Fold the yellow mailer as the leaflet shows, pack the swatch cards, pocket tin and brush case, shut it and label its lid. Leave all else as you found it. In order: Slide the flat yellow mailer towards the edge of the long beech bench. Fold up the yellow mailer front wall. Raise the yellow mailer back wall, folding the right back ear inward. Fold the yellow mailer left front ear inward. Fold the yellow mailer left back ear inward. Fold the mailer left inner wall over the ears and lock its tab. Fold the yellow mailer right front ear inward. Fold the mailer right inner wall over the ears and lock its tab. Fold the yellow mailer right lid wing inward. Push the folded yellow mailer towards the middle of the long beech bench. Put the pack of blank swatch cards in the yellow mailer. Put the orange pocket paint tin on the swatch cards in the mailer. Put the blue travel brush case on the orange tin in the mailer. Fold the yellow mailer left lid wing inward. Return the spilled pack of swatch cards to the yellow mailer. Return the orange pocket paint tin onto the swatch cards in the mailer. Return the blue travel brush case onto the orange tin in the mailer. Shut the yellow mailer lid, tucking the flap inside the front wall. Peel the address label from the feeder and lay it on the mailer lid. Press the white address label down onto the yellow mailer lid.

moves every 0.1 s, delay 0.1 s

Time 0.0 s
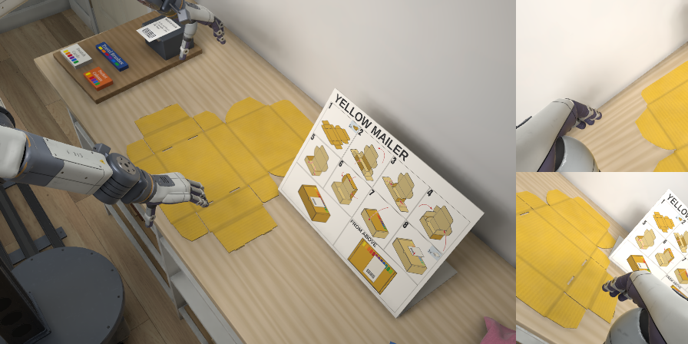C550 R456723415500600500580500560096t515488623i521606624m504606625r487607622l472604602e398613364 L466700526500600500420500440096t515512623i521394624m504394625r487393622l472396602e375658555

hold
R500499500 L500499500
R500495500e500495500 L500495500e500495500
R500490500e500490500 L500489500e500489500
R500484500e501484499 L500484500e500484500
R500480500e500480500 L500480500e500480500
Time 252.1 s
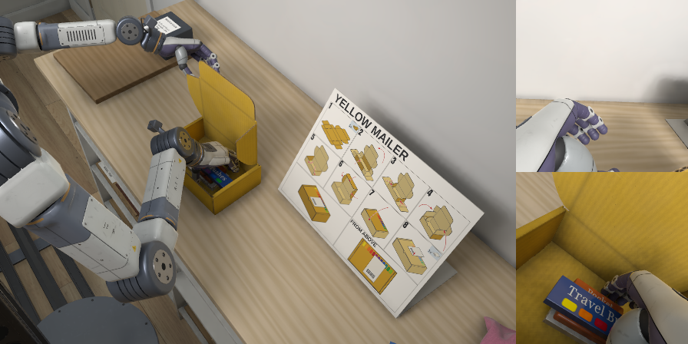C550 R472752464501600501574499567086t515496625i520598626m504596625r488598621l473595607e451698363 L467720521553564445426504433047t515484625i521422626m504422625r487422622l473421609e343684511

hold
L498501496
Rm501504501 L491501486
L484501478
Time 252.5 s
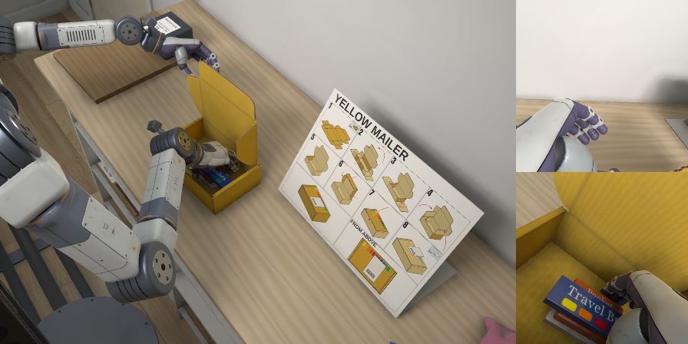C550 R472752464502600501574498567086t515496625i520598626m504596626r488598621l473595607e451698363 L466719520553564445426504433047t515484625i521422626m504422625r487422622l473421609e343684511

L480501476
L483499475500499500500
L490497472501499498500
Rt499500500m500505501 L499495471502500497500t501503500
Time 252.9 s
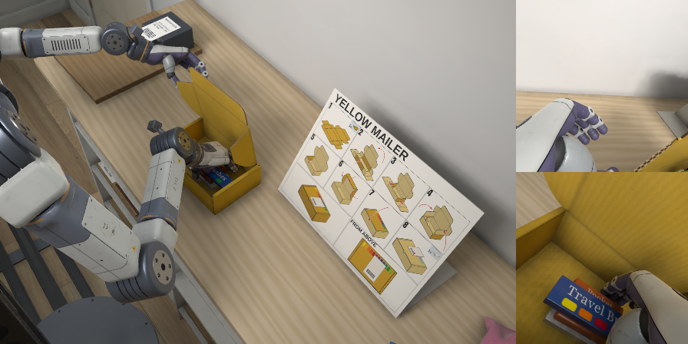C550 R472752464502600501574498567086t515496625i520598626m504597625r488598621l473595607e451698363 L459719511553564445426504433044t514481624i521422626m504422625r487422622l473421609e334686508

Rt499501499 L509492473503501496500t502505500
L513492479t504506501
Rt500500499 L510495489501500499500t505506501
Lt505505501
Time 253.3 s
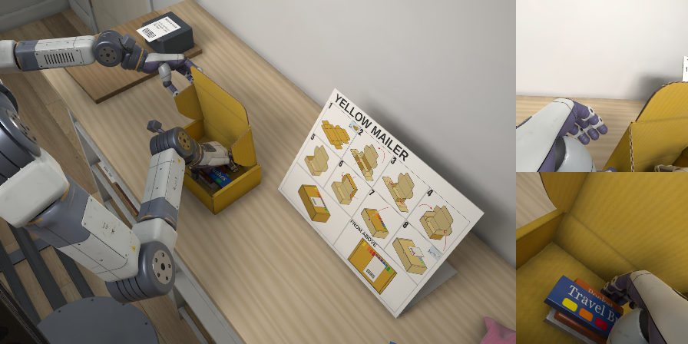C550 R472752464502600501574498567086t515496624i520598626m504597625r488598621l473595607e451698363 L460716500556564447426510433045t512482624i521422626m504422625r487422622l473421609e333691501

Rm501505501 Lt505504500
Rt500500501
L503501499t502496500i500506500m500505500r500505500l500504500
L505501494t500495500
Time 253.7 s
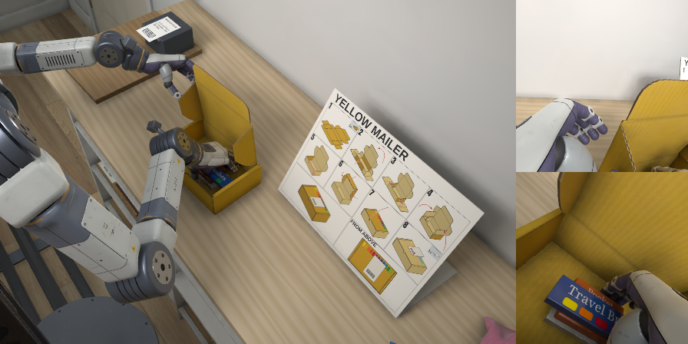C550 R472752464502600501574498567086t515496624i520598626m504597625r488598621l473595607e451698363 L460716500556564448426511433049t515485624i521422626m504422625r487422622l473421609e333691500

L506502489t500495500i500506500m500505500r500505500
L507502489500500499500t500496500i500506500m500505500r500506500l500504500
L507501491t501496500i500506500m500505500r500506500l500504500
L505500493501499499500t501496500i500506500m500505500r500506500l500504500
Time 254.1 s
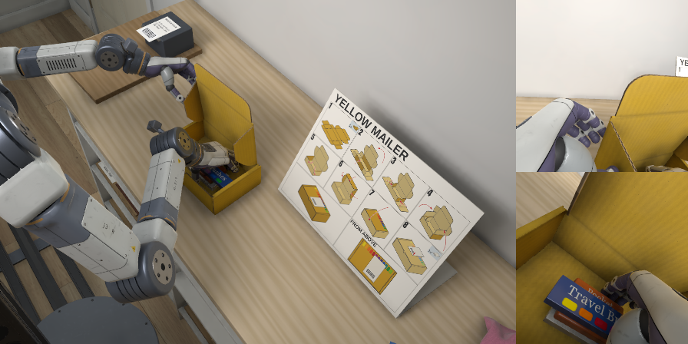C550 R472752464501600501574498567086t515497624i520598626m504597625r488598621l473595607e451698363 L462715496557564448426511433036t514480624i521430626m504428625r488428622l473425609e335693497

R500512497498500502500 L504500494t501496500i500501499m500505500r500506500l500504500
Rm501506500 L505499495t502495500m500501500r500506500l500505500
L506499497501500499500t502495500r500506500l500505500
L506498499t503494500r500506500l500505500
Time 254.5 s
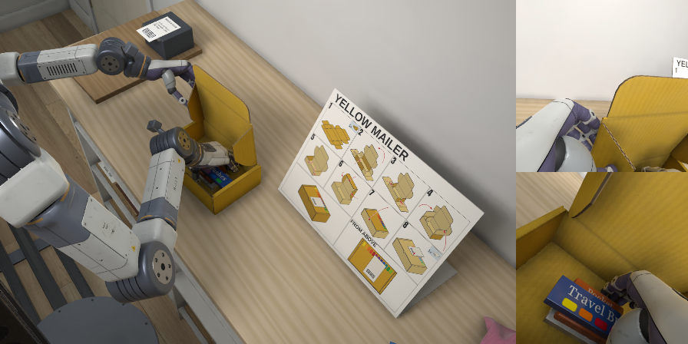C550 R472752464502600501574498567086t515497624i520598626m504597625r488598621l473595607e451698363 L463715494558564449427513433031t512477624i521431625m504432626r487436622l473431610e335695495

L505498499t503493499i500503500m500503499r500501500
L505498499500501499500t503492499m500504499
Rm501506501 L505499499500501498500t502492498i500505499m500505499l500501500
Rt500499500 L505499500501500498500t502492498i500505499r501502499l500501500
